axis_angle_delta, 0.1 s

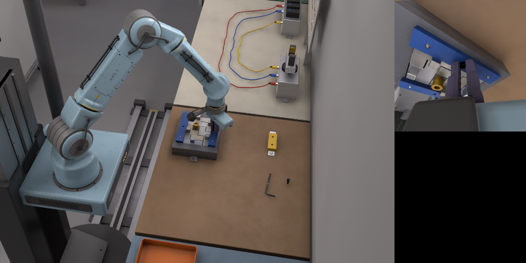R 490 255 913, 0 1 -100, 72 -69 -1, 9. Base. Camera 611 -1035 2163, -10 71 -70, 99 16 2

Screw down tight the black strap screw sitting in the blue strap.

position: 0.3 -0.3 0.0; rotation: -0.02 0.01 -1.00 27.5; gripper: 0.0
base: 0.0 0.0 0.0
